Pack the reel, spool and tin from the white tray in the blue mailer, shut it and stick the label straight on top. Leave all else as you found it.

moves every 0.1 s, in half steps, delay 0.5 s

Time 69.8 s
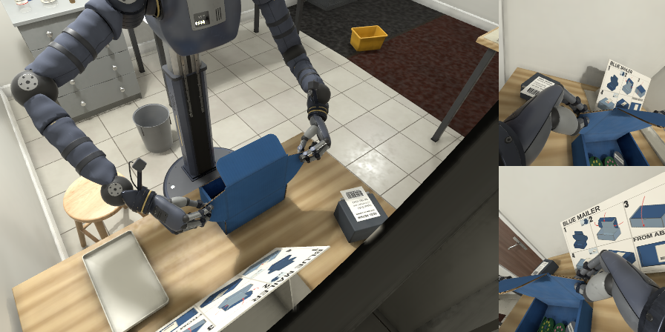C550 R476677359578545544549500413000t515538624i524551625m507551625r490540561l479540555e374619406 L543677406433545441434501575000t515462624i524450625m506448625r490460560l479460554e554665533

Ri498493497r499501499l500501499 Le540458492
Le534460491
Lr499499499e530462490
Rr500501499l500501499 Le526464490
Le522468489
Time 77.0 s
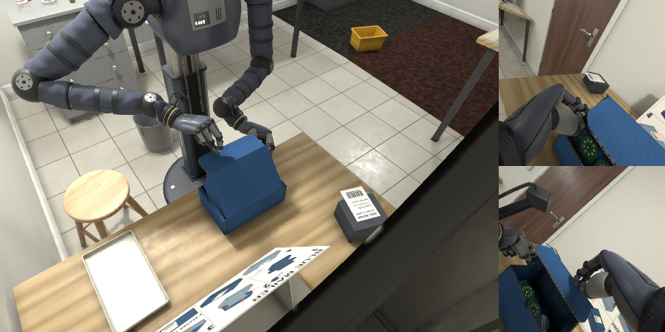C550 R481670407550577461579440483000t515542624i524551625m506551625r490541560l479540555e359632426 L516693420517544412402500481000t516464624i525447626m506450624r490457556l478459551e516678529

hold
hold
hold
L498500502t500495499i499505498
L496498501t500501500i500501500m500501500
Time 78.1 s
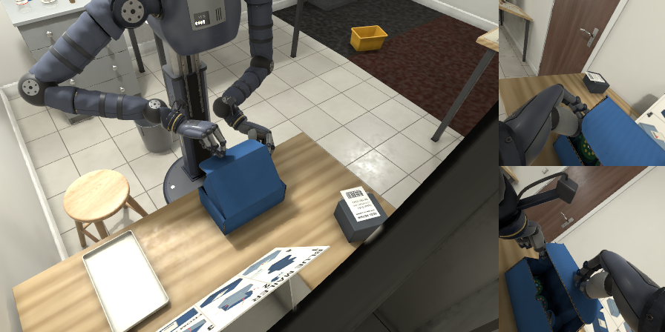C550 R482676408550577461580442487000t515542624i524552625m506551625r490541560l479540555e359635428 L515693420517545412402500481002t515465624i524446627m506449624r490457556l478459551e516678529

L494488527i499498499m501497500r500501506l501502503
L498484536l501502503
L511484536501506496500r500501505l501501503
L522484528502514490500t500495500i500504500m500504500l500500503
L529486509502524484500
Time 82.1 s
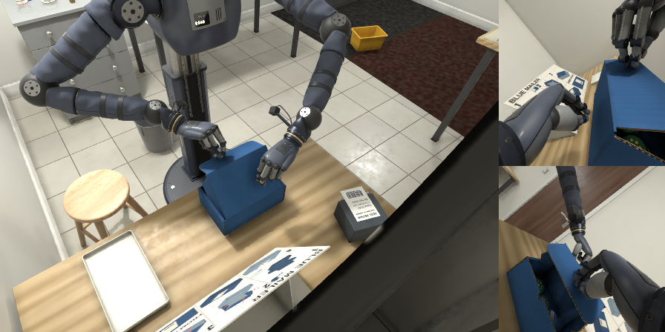C550 R482678409550577461580442487000t515543624i524552625m506551625r490541560l479540555e360638431 L512687391469591473555541573000t515456624i524448626m506448625r490459561l479460555e569621487

R507526497497504493500t501509497e508534538 L497504504r500499499l500500499
R507524495497504493500r500501497l500501498 L498502502t501496499m500502499
R507522493495506493500m500497498l500501498 L498502502t501495499
R507522493495506495500r500501498 L498502502t501494498m500503498
R505518493497504495500t500503499i499499500m501500500 L498504502t501493498i499503499r500500499l500500499
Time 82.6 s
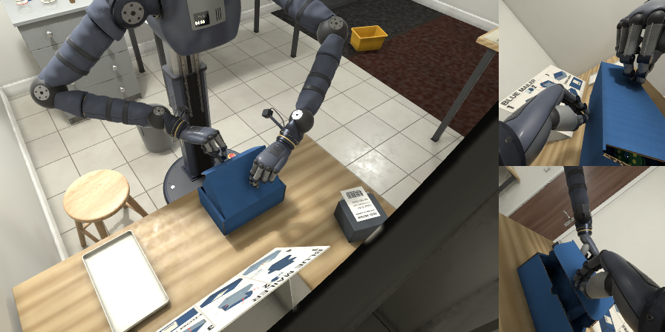C550 R482686411550577459580441487000t515543624i524551625m506550624r490541560l479540555e361645437 L508689391469591473555541573000t515456624i524448626m506448625r490459561l479460555e567622486

R505512493r500500501l501499501 Lt502492497m500504498r500499498l500499498
R503508494498502498500r500499502l501499502 Lt502492497i499504498m500505498r500499497
R503504494r500499503l501499503 Lt502491497i499505498l500499498
Rt500503499m499500500l500499502
Lr499499499
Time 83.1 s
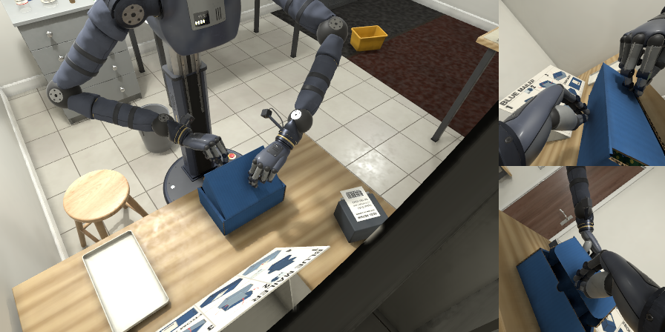C550 R484692410552572454576436486000t516543624i524551625m506549624r490543557l478542551e364654450 L508689392469591473555541573000t514456624i523448625m506448625r490458560l478460554e567622486

Rr500500501
R500500498
R500502498 L500502502r500500499
hold
R501506496 L497504504
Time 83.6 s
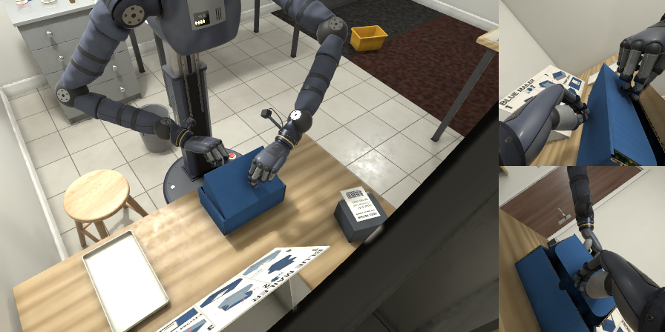C550 R484693409553571453575435486000t516542624i523552626m506549624r490542560l478540554e365656453 L508690392469591473555541573000t515455624i523448625m506448625r490457557l478458551e567622486

R501508496t500504499m500499500 L495506503
R500508498 L495508505
R500506498 L495508505
R500506500 L493510505
R498504500 L493510507
R496502501i500498499 L491514509
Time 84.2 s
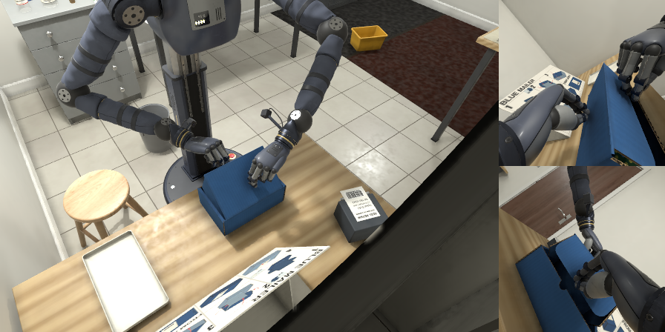C550 R484694409553571453575435486000t515542624i523552626m506549624r490542560l478540554e365657454 L507690392469591472555541573000t514455624i523448625m506447625r490457556l478458551e567623486

R495500503 L491516509
R491494507 L488518510
R485486508m500501500 L486522510
R473478506 L486528512
R465470503 L488530512
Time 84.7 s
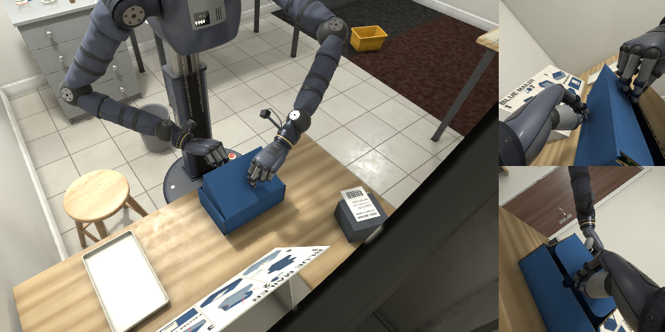C550 R484696409552571453575435486000t515542624i524551625m506548624r490542560l478540554e366658457 L507691393469591472555541573000t514454624i523448625m507447626r490457556l478458551e568623487

R459468502500498500500 L490528511
R460468498e463464504 L491526509
R468476497m500498500e473472504 L495520507
R481484495e485482506 L497518504
R490492497e495494507 Lt501499499i500502499m500503498
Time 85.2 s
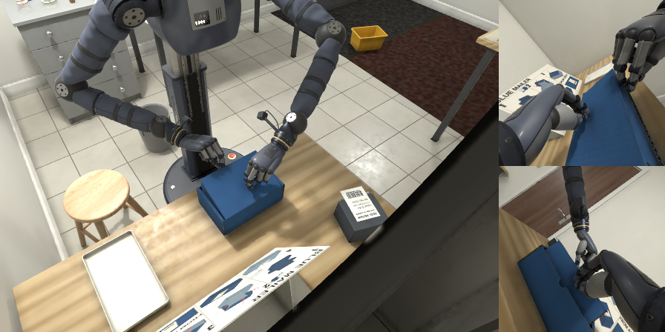C550 R478692411552571453575435486000t515542624i524551625m506550625r490542560l478540554e360654459 L504695395469591472555541573000t514454624i523448625m507447626r490457556l478458551e567627488

Re497500504 L500508502r500501502l501501501
Lt501496498i499504499m499505498r500501503l501501502
Lt502494497i499505498r500500501l501500501
R502500498 Lr500499499l500499500
R506496487504496503500 L500498502l500499499
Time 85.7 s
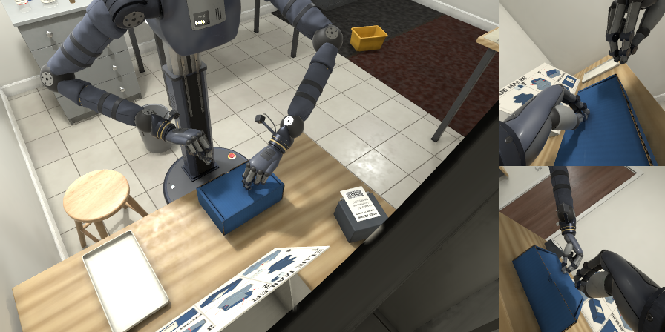C550 R471686411553571453575435487000t515542624i524551625m506550625r490542560l478540554e354647461 L503699396469591472555541573000t515453623i524447625m507447626r490457556l478458551e566630488

R509492469507490507500 L504488501500498500500r500500498
R514488450513486510500 L518478499498494502500t501494498i499503499l500500499
R518486436518482513500 L530474503493490503500t501492498i498504499m500505498r500500499
R518486438516482515500e524424382 L534476505491488505500t501495499i499502499m500503498r500500501
R513486453512486512500e522442420 L533486507493490503500t500505500i500495500m500495499l500501501
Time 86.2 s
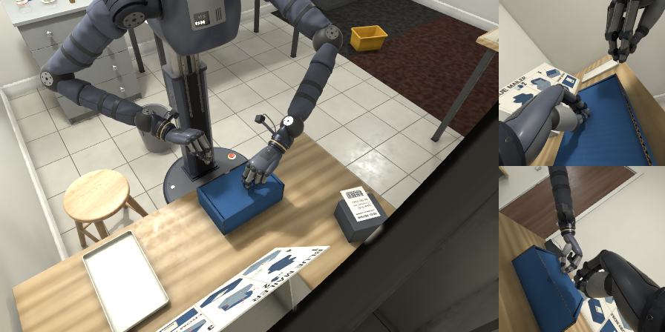C550 R471686410553571454575436487000t516542624i524551625m506550625r490542560l478540554e354646457 L503699397469591473556541573000t515454623i524448625m506447626r490457557l478458552e566630488

R511488467511488508500 L529494507493490503500t500517501i501488501m500486500r500502506l500501504
R509490469509490507500 L527494506493490503500t500519501i501485500m500485500r500502508l501502505
R509490465509490507500 L527496506493490503500t500515501i500488500m500489501
R511490465509490507500 L532496503493490503500i499494500r500500504
R511490467509490507500 L532498505493490503500t500503500r500500502l500500502
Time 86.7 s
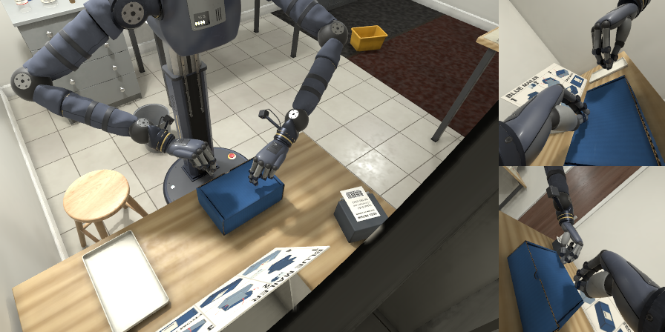C550 R475683396550582471583446491000t515542624i524551625m506550625r490542560l478540554e358628426 L510694397469589466549545575000t515455623i524447625m506447625r490457557l478459551e571628494

R511490465509490507500 L538496506491488505500
R510490463509490507500 L543498509489486504500l500500502
R512490461509488507500e531478470 L549500510489484504500
R512490461511488508500e530492476 L551498508489482504500l501500501
R512492461511490510500e532494477 L559498509485478506500l501500501
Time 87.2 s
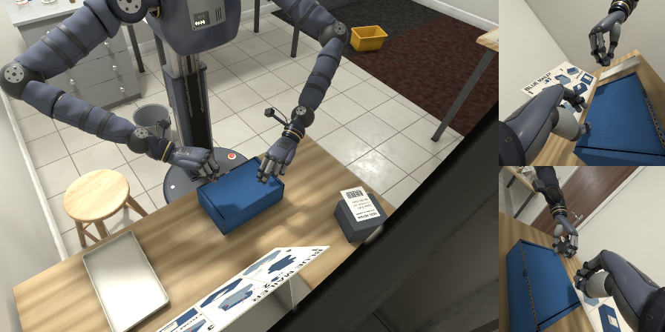C550 R478681388546587483588452494000t516542624i524551625m506550625r490542560l478540554e364617412 L518692398471586458540551576029t515475625i524431625m506431626r490459566l478461557e573634503

R512490463509490509500 L581498512480472509500
R509490471507492507500 L602500518476466510500
R504494484 L614500520474462510500
R501498496502498500500 L614500520474460512500
L613500517474460512500e398572521
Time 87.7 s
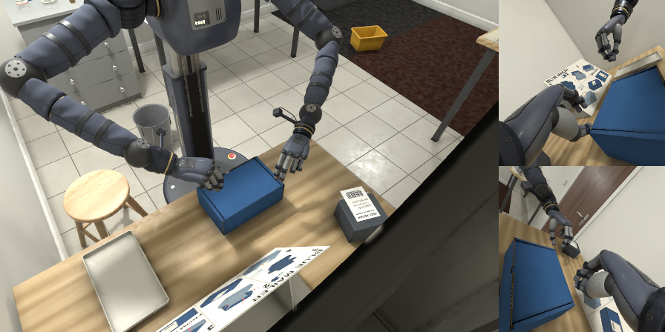C550 R480679379542591495591458499000t516542624i524551625m506550625r490542560l478540554e371612406 L530691400474580447528559576029t515475624i524431625m506431626r490460566l479461559e573642513

L609502517476460510500
L601502515476464510500
L585500511478468509500
R502500502 L560502507485476506500
L534500503491486505500
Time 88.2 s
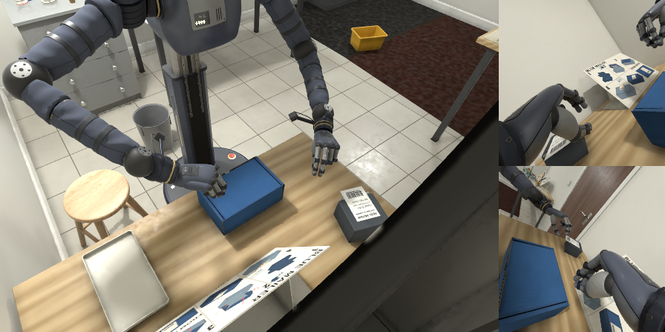C550 R481677374538592501592462502000t515542624i524551625m506550625r490542560l478540554e376611402 L561690403490562422494578563029t515475624i524431625m506431626r490460566l479461559e552666532

L514500502
L504498499498498500500
hold
hold
hold
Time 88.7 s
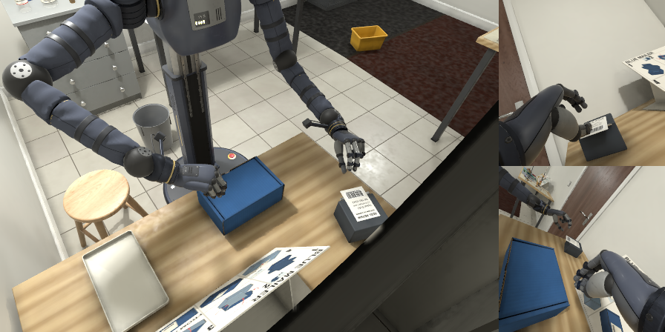C550 R482678374538592501592462502000t516542624i524551625m506550625r490542560l478540554e376611402 L582690406506550413475585547029t515475624i524431625m506431626r490460566l479461559e538672527

hold
R500508500e500508500 L500508500e498508502
R500524500e500522500 L500522502e498524502
R500538500e500538500 L500538500e498538500
R500546500e500544500 L500546500e498544500
R500546500e500544500 L500546500e500544500
R500536500e498540500 L498538500e502542502
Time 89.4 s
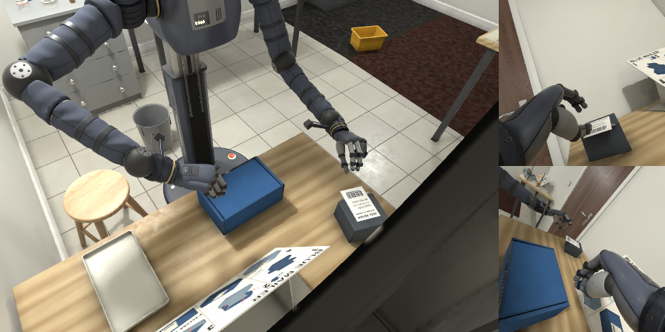C550 R482678374538592501592462502000t515542624i524551625m506550625r490542560l478540554e376611402 L582690406507549413475585546029t515475624i524431625m506431626r490460566l479461559e537673526

R500520500e498524500 L498520500e502526502
hold
hold
hold
hold
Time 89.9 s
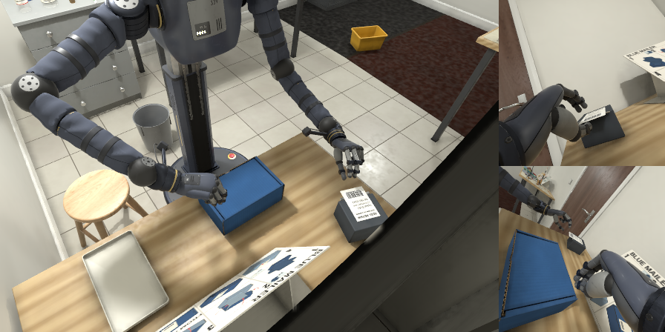C550 R482688374538592501592462501000t515542624i524551625m506550625r490542560l478540554e376622402 L582701406507549413475585546029t515475624i524431625m506431626r490460566l479461559e537684526

L502502498
L503502494
L504500488
L506500477
L509500465
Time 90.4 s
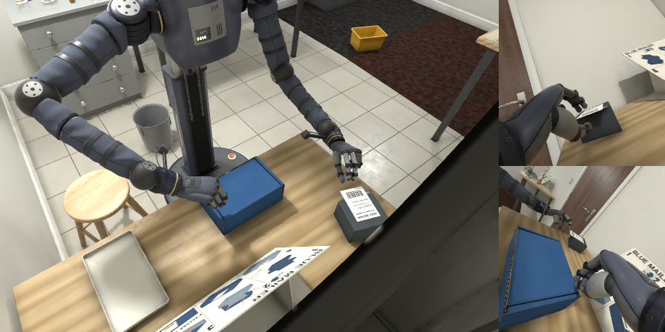C550 R482690374538592501592462502000t516542624i524551625m506550625r490542560l478540554e376623402 L582702406507549413475585546029t515475624i524431625m506431626r490460566l479461559e537685526

L510500461502500502500
L510500463t500495500i500505500m500505500
L508502473m500506500
L505500483t500495500i500506500m500506500
L503500492t500495500i500506500m500506500
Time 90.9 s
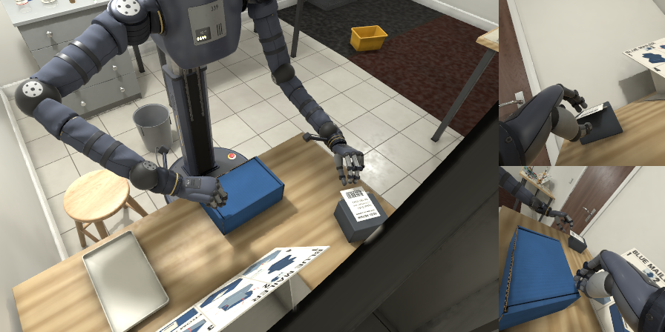C550 R482690374538592501592462502000t516542624i524551625m506550625r490542560l478540554e376623402 L584703401507549413475585546029t515475624i524431625m506431626r490460566l479461559e538683521

Lt500496500i500506500m500506500
Lt500495500i500506500m500506500
Lt500495500i500506500m500506500
Lt500495500i500506500m500506500
Lt500495500i500506500m500503500
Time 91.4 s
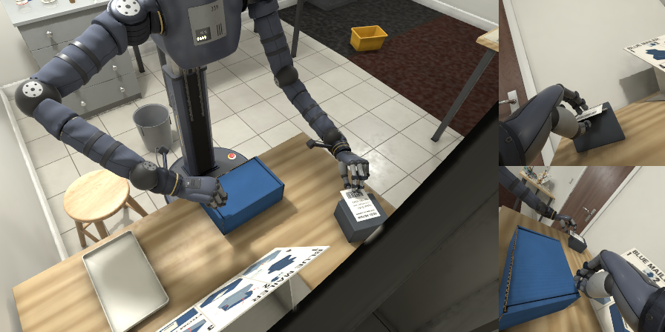C550 R482690374538592501592462502000t516542624i524551625m506550625r490542560l478540554e376623402 L585703395506549413474585546016t515469624i524438626m506439626r490460566l479461559e540681513

Lt500497499i500502499m500503498
Lt501494498i499502498m500505497r500500498l500500499
Lt501491496i498503497m500507496r500500497l500500497
Lr500500497
Lm499507496r500500497l501500497
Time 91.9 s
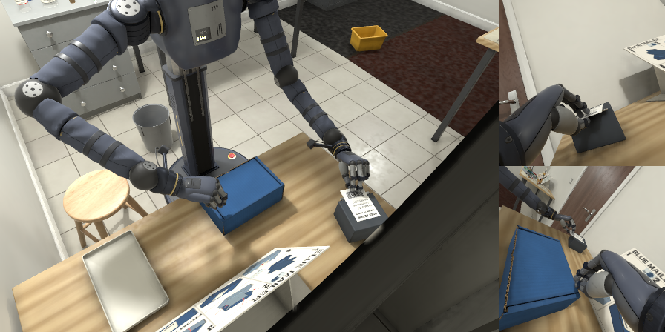C550 R482690374538592501592462502000t515542624i524551625m506550625r490542560l478540554e376623402 L585703395506549413474585546002t515464625i524447626m506445627r490460566l479461559e540681513

L500502502t500494498i500502499r500500497
L500496502m499508496r500500497l501499498
L499488504r500500497l500500498
L499474506
L498460510m499506498r500499497l500500498
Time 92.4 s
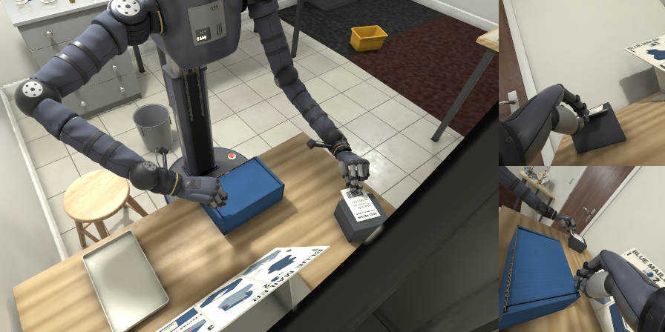C550 R482690374538592501592462502000t515542624i524551625m506550625r490542560l478540554e376623402 L585702395506549413474585546000t516461623i523448624m507445626r490460563l479461557e540681513

L492442513t501494498m500502499
L489432517
L485432520m500502499r499499499l500499499
L484440522
L485454518
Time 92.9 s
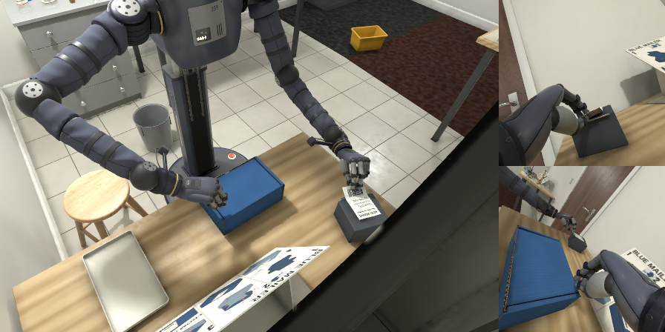C550 R482690374538592501592462502000t516542624i524551625m506550625r490542560l478540554e376623402 L585697396506550413474585547000t515461623i523448624m506449624r490460558l479460553e541681517

L490470513t500494498r500499499l500499499
L495484505
hold
hold
hold
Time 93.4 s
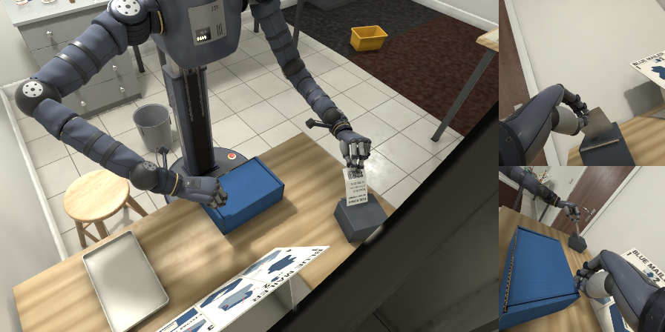C550 R482690374538592501592462502000t515542624i524551625m506550625r490542560l478540554e376623402 L582681401506550413474585547000t515460623i523448624m506449624r490458557l478459551e549680529

hold
Le492506497
hold
Le486508496
hold
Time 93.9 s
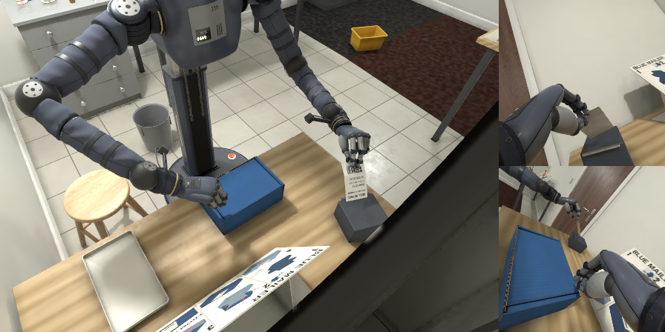C550 R482690374538592501592462502000t516542624i524551625m506550625r490542560l478540554e376623402 L581680401506550413474585547000t515460623i523448624m506449624r490458556l478458551e550679530

Le481508493
Le475510490
L490500500
L474498498502498500500
L452494495504494501500
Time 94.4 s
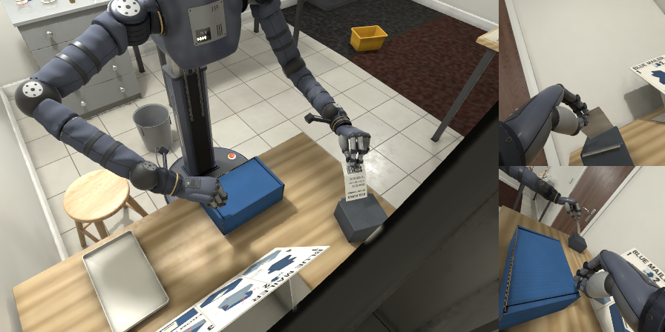C550 R482690374538592501592462502000t515542624i524551625m506550625r490542560l478540554e376623402 L581680401506549413474585547000t515460623i523448624m506449624r490458556l478458551e548681529

L431492491506492503500e575458524
L414494493507490505500
L400496495509488505500
L386496491513488506500
L380494490514488504500e474512460
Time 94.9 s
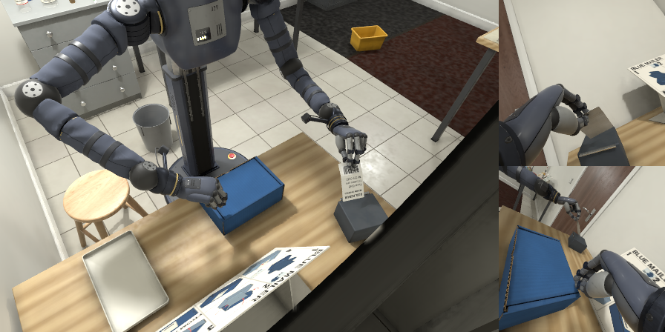C550 R482690374538592501592462502000t515542624i524551625m506550625r490542560l478540554e376623402 L576679401508551414473584547000t515460623i523448624m506449624r490458556l478458551e549680531

L380492488512486504500e455522451
L382492488511486506500e437528446
L384492488511486506500e424528444
L382492490512486504500t500493498i500501500r500499500e413524444
L382492490512486504500e406520443
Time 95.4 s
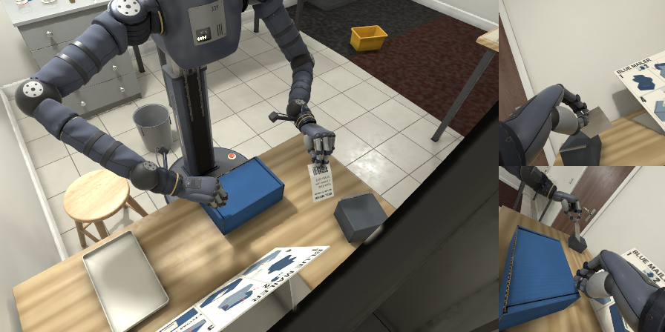C550 R482690374538592501592462502000t515542624i524551625m506550625r490542560l478540554e376623402 L552678399513558419465579551000t515460623i523448624m506449624r490458556l478458551e557675530

L382492488511488506500e401514444
L388498489509488505500i499503499m500503498e420498439
L400506495508488503500e451484440
L419520502502492500500e475482452
L442536511497496495500e499486469
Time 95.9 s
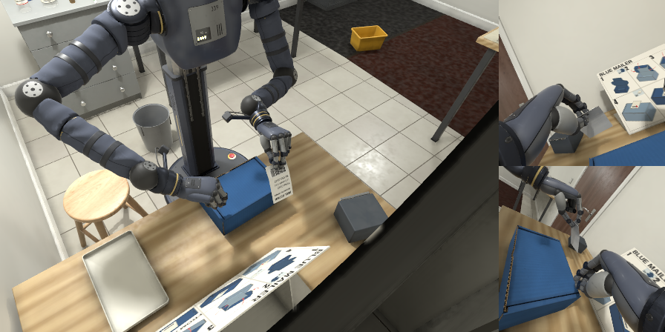C550 R482690374538592501592462502000t516542624i524551625m506550625r490542560l478540554e376623402 L517676396521567429454571553000t515460623i524447625m506448624r490457556l478458551e534683512

L463546519491498493500e513490484
L474546522485498490500e517492493
L482540524485500490500e515494496
L487528518491500493500e513496496
L492518511494500497500e507496495
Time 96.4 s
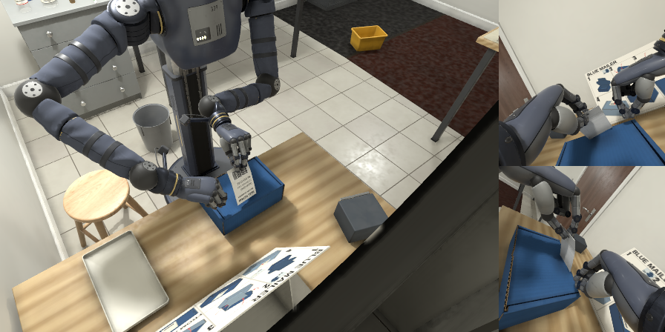C550 R481690374538592501592462502000t516542624i524551625m506550625r490542560l478540554e376623402 L494679396526571434448568552000t515460623i523447625m506448624r490457556l478458551e521681501

hold
L500502502
hold
hold
L504500501500504500500
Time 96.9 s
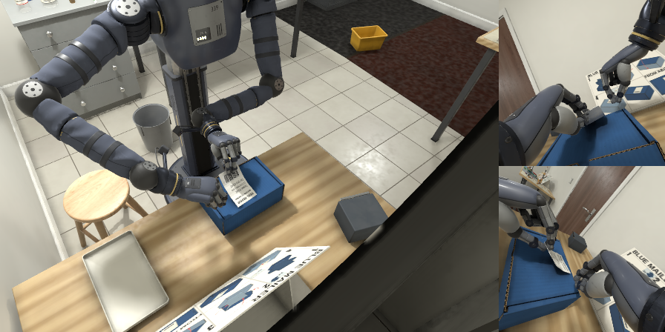C550 R482690374538592501592462502000t516542624i524551625m506550625r490542560l478540554e376623402 L488688401532560427453577543000t515460623i523447625m506448624r490457556l478458551e525679498

L506502501500508498500
L508508503498512498500
L507512505498514498500
L505518509496512497500
L500524510494510497500
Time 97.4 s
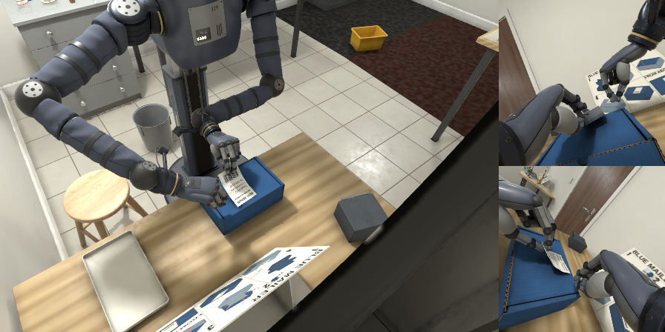C550 R481690374538592501592462502000t515542624i524551625m506550625r490542560l478540554e376623402 L488689401531560426454577544000t515460623i523447625m506448624r490457556l478458551e526679498

L498526510492506497500
L498524510492502497500
L497518508496500497500
L497512504498500498500
hold
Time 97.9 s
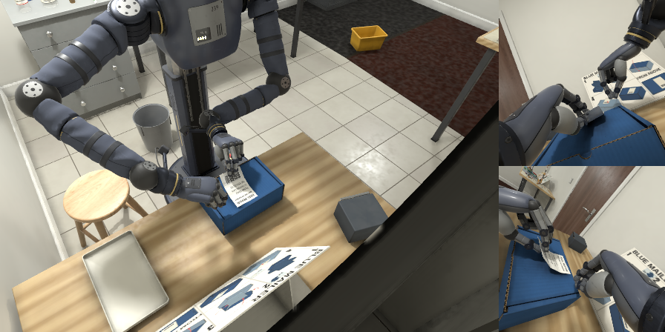C550 R482690374538592501592462502000t515542624i524551625m506550625r490542560l478540554e376623402 L489693403524557422461579546000t515460623i523447625m506448624r490457556l478458551e532679501

hold
hold
R510502512
R524506526
R544512543500500502500
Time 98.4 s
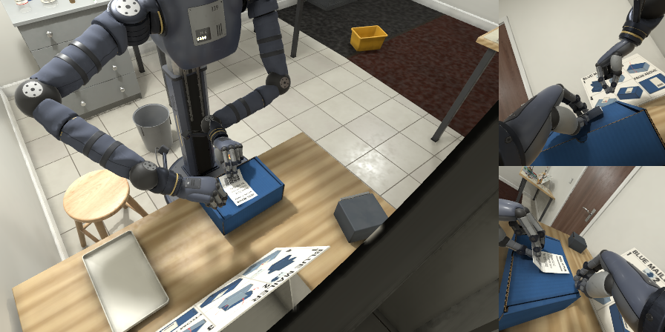C550 R482690374538592501592462502000t516542624i524551625m506550625r490542560l478540554e376623402 L489697404525554419463582543000t515460623i523447625m506448624r490457556l478458551e531680503

R556518555
R556524557
R547528548
R530532531
R514532516
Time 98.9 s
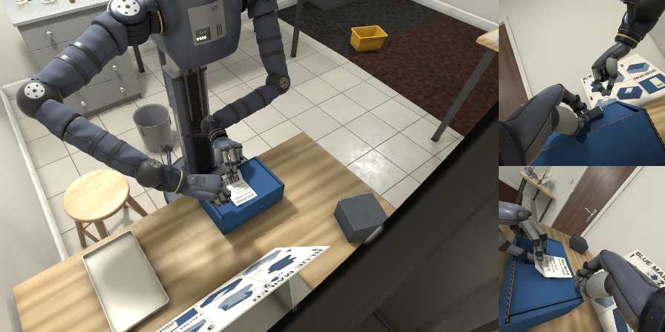C550 R485691378538592501592462501000t515542624i524551625m506550625r490542560l478540554e377623402 L489697404525554420463582544000t515460623i523447625m506448624r490457556l478458551e531680503

R503526505
R499522504t500504499i499497499m500497498l500500501 Lt499495498m500503499
R502522502500500502500t501507497i498495498m500495497r500500499l500500499 Lt500498500i500501500m500501500
Rt501506498r500501497l500501498 Lt500501500i500499500m500499500
Rt501505498l501501498 Lt501502500i500497500m500498500
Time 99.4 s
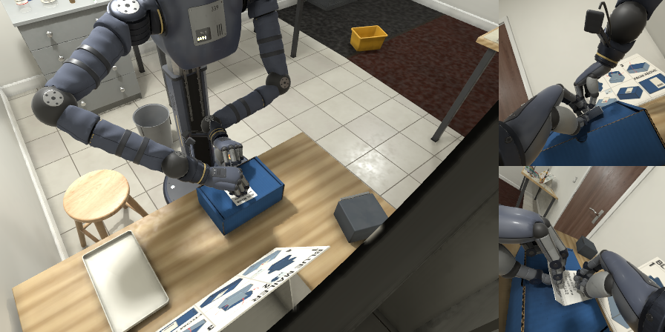C550 R497698389538593501593462501000t516544624i524552625m506550626r490542560l478540554e388625397 L489697404525554420463582544000t515460623i523448625m506448624r490457556l478458551e531680503

Rr500501497l501501498 Lt501503500i500496500m500497500
Rl500501498 Lt501505500i500495500m500496500
Lt501506500i500494500m500494500r500502503l500502504
Lt501507501l500501503
Lt501506501i501497501r500502506l501502505
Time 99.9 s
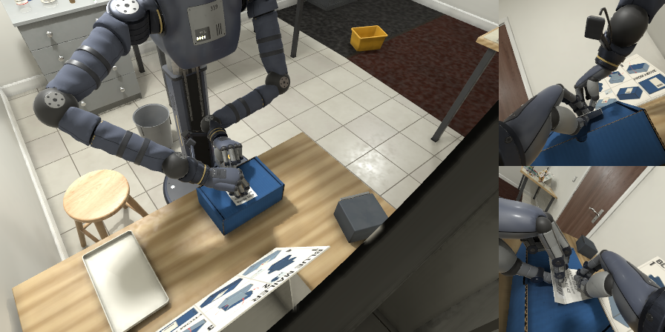C550 R497699389538593500593462501000t516547622i524553626m506551625r490542558l478541553e388626397 L488696404525554419463582543000t514461624i523447625m507446625r490457556l478458551e531680503

L502498498m500498501r500500504l501501503
L502494498t502503500r500500503
L502492498r500500502l500500502
L500492498t502501500r500500502
L498494500504500503500r500500502l500500502
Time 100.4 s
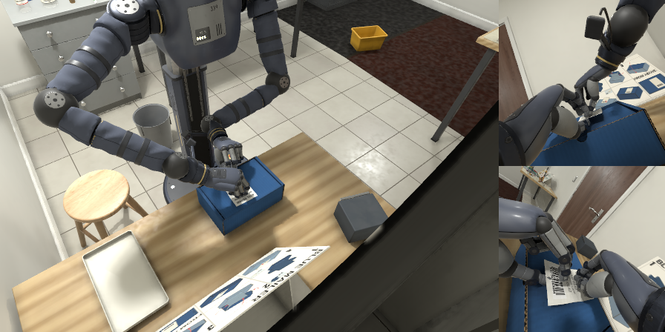C550 R497699389538593500593462501000t516547622i524553626m506550625r490543556l478542551e388626397 L489697404525554419463582543014t514469624i523440625m507440625r490459560l478460554e531680503

L497496504507500507500t501499501r500500502
L495498507513500510500l501500502
L490496511518500513500t501498500r500501501e502500502
L495498509520500515500t500497500
L497498508520500515500
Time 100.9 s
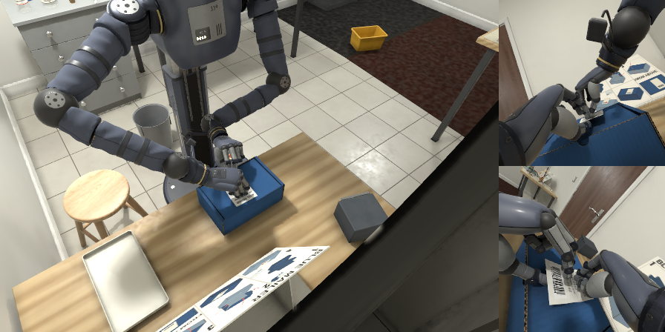C550 R497699389538593500593462501000t516547622i524553626m506550625r490543556l478542551e388626397 L489695404525555420463582544017t515472624i524439626m507438626r490459564l478461558e531679503

L497500506516500513500
L497500504511500508500
hold
hold
hold
